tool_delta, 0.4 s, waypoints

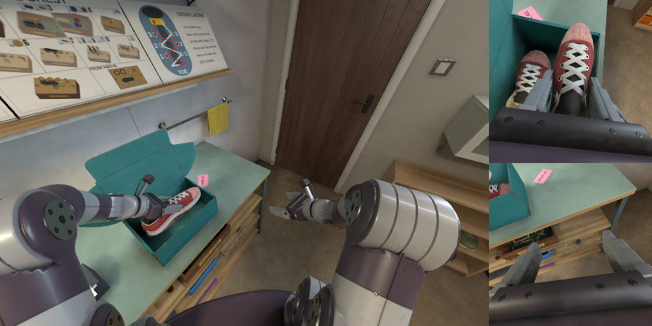R 147 537 404, -53 58 62, 76 -1 65, 94. L -274 526 388, 41 71 57, 82 0 -58, 53. Base. Camera 709, 0 64 77, 100 0 0

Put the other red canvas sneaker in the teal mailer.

R500500500 L447499554500500500492
